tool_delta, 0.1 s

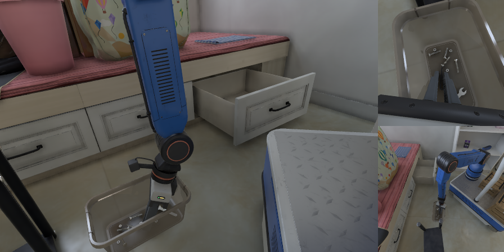R -164 533 381, -38 91 -17, -15 12 98, 14. Camera 557, -4 49 87, 100 8 0

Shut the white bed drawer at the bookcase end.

R500500500
